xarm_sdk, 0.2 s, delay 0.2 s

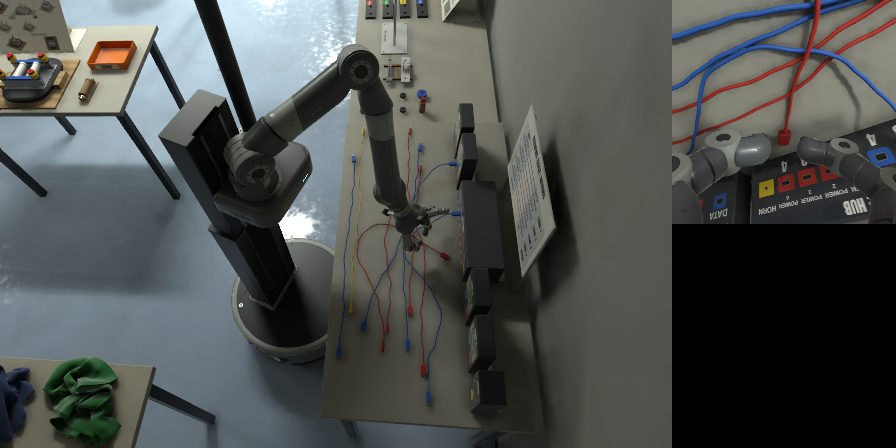R 539 193 65, 45 6 -89, 12 99 12, 20, tips 0 -23 158, 30 122 159, 0 21 160, -30 125 157. Base. Camera 731 -588 1507, -30 42 -86, 89 45 -8
arm.set_servo_cartesian([539.1, 192.6, 65.3, 172.1, 25.9, 169.8])
arm.set_gripper_position(114)
arm.move_thumb(0.0, -22.9, 157.8)
arm.move_index(30.3, 122.3, 159.1)
arm.move_middle(0.0, 20.8, 159.8)
arm.move_ring(-30.3, 124.7, 156.6)
base.move(0.0, 0.0, 0.0)

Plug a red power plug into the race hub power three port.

arm.set_servo_cartesian([572.6, 195.5, 58.0, 172.0, 25.8, 169.9])
arm.set_gripper_position(115)
arm.move_thumb(0.0, -22.8, 157.8)
arm.move_index(30.3, 125.7, 155.9)
arm.move_middle(0.0, 20.7, 159.9)
arm.move_ring(-30.3, 125.6, 156.7)
base.move(-0.1, 0.0, 0.0)
